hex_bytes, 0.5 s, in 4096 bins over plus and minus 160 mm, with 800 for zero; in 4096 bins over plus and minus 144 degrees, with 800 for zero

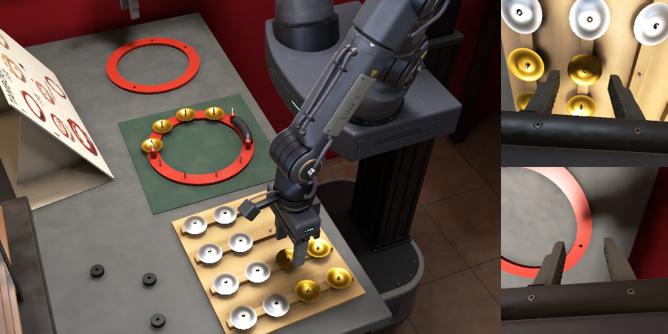R -301 854 1433, 0 100 0, -56 0 83, 44. L 74 904 716, 0 100 -1, -42 0 91, 56. Camera 1766, 0 70 71, 100 0 0

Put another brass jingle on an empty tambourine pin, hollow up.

7FF80180080080080099080A80091B8008008007CB
